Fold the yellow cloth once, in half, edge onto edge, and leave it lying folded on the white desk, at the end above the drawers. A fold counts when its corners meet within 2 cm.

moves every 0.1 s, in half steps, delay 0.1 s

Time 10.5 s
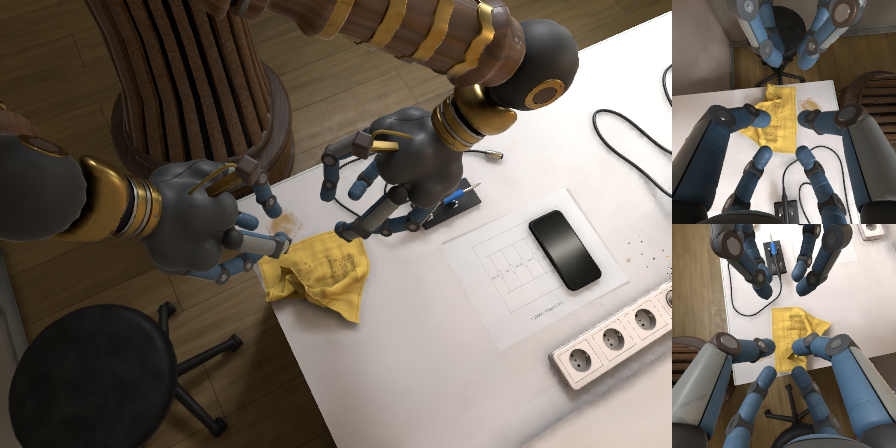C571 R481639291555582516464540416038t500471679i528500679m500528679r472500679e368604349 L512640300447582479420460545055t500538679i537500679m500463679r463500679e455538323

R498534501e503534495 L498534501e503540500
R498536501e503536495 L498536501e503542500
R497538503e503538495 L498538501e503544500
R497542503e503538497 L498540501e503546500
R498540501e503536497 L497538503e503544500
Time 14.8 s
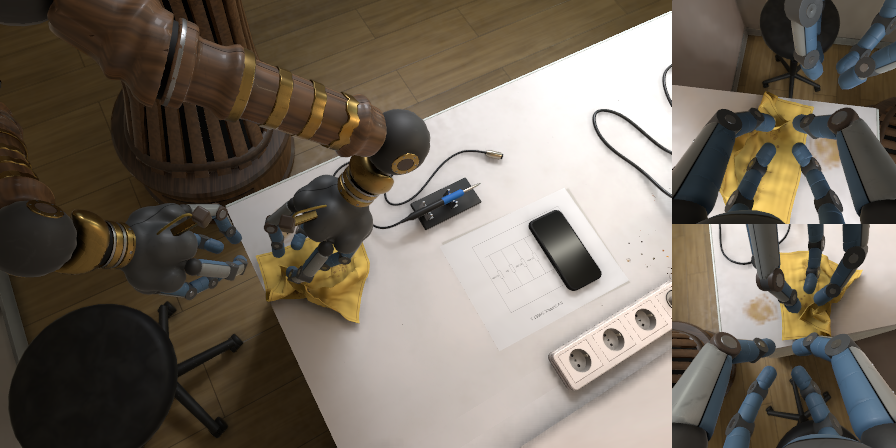C571 R463670291555582517464541416038t500471679i528500679m500528679r472500679e358644354 L492675292453582468412460526039t500529679i529500679m500470679r470500679e435564326

hold
hold
R500498503 L498502501
L496508498
L493514495
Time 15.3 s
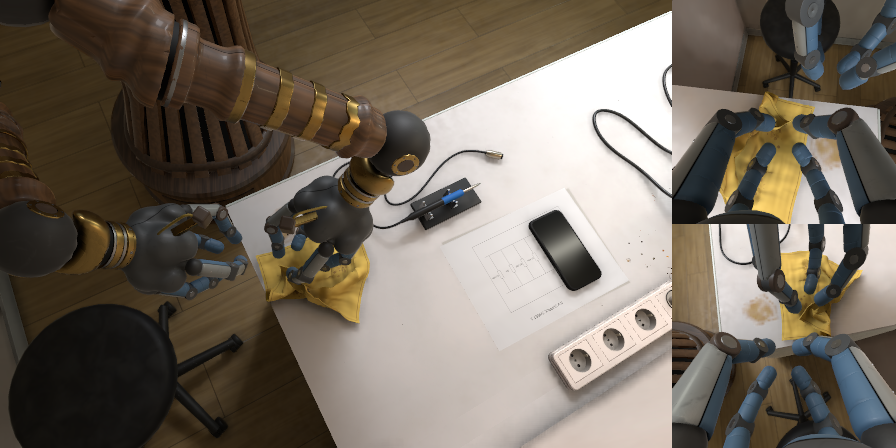C571 R463670291555582517464541416038t500471679i528500679m500528679r472500679e358644354 L492675291453582468412460526039t500529679i529500679m500470679r470500679e435565326

L489516493
L489518493
L489518493t500498500i498500500m500502500r503500500
L491516492t500498499i497500499m500503499r504500499
L494510492t500495498i492500497m500508497r508500497
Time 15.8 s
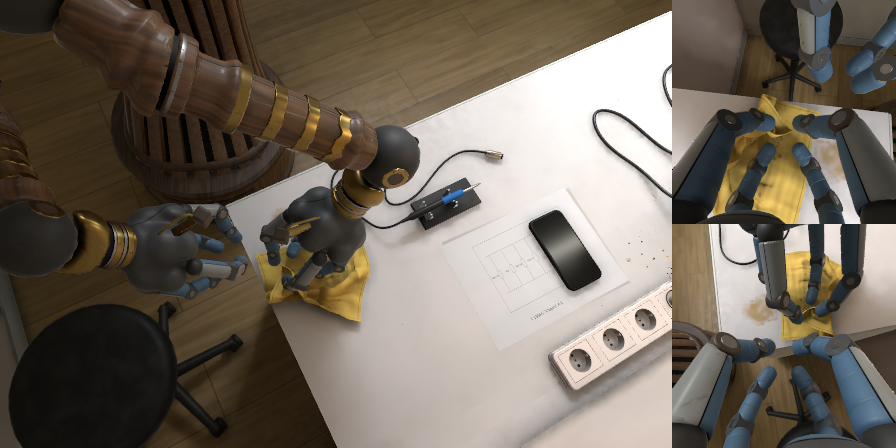C571 R463670291555582517464541416038t500471679i528500679m500528679r472500679e358644354 L489681289453582468412460526038t500528679i529500679m500471679r471500679e435568326

L496508495t500496500i496500500m500504500r504500500
L497506497r503500501
L497504497t500498502i499500502m500501502r502500502
L497504497t500496501i497500501m500502502r503500501
Lt500496500i496500500m500502501r504499500
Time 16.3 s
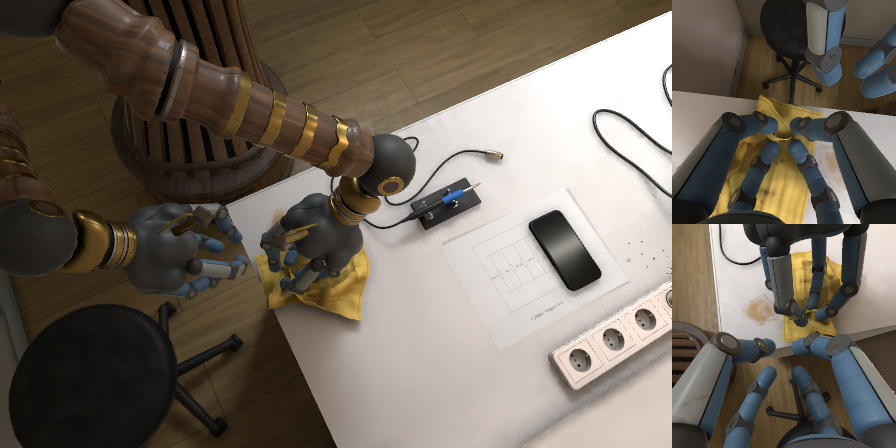C571 R463670291555582517464541416038t500471679i528500679m500528679r472500679e358644354 L489682287453582468412460526026t500524679i524500679m500478678r479501678e435569327

L497506500t500494500i495500500m499503501r504499501
L497506500t500495500i494500500m499503501r504499501
L497504500t500495500i495500500r503499501
L496504501t500494500i494500500m499502502r503499501
Li494500500m499502502
